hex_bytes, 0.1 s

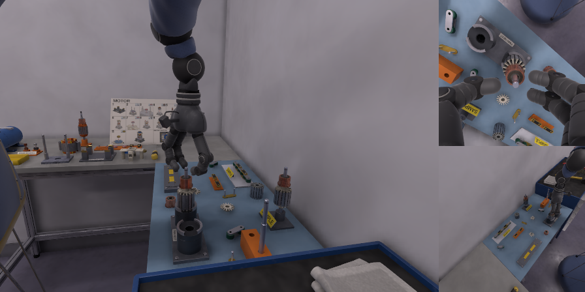R -75 243 595, 0 100 0, -73 0 68, 39, tips 0 -27 161, 15 33 166, -15 35 165. Base. Camera 417, 1 28 96, 100 -4 0

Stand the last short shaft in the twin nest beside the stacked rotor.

7EF7207A6800800800D9A8008008008007D17E48007E17F0800800800
